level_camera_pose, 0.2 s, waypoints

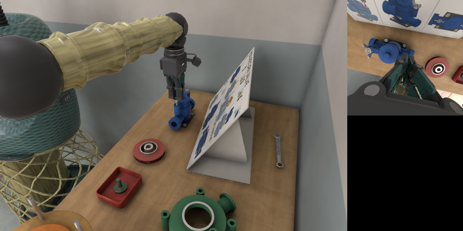R -8 421 729, 0 100 0, -42 1 -91, 2. Camera 569, -2 58 82, 100 4 0
R498605432500600500458501409002

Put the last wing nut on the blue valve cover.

R498606432500600500458501409000
